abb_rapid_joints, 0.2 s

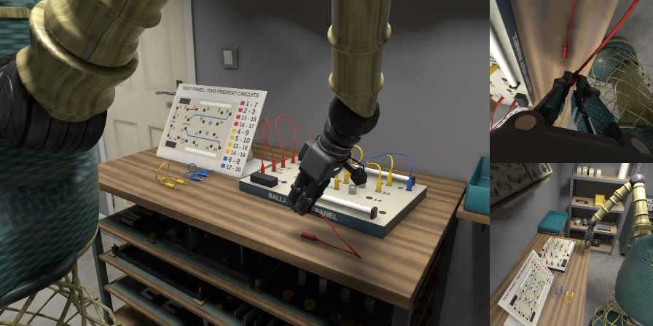R joints 165 45 -19 130 -21 -34 -103, 476 -387 104, -1 46 -89, -100 -1 0, 11. Torso joints 638. Base. Camera -120 -817 441, 67 67 -33, 70 -71 -2
MoveAbsJ [165.4,45.1,-19.2,130.1,-21.0,-34.0,-102.6], vmax, fine, tool0;
g_MoveTo 11.1;
Set_torso [637.9];
Set_base [0.0,0.0,0.0];

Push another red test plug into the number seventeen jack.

MoveAbsJ [166.2,36.0,-16.4,132.8,-23.6,-29.2,-86.2], vmax, fine, tool0;
g_MoveTo 0.0;
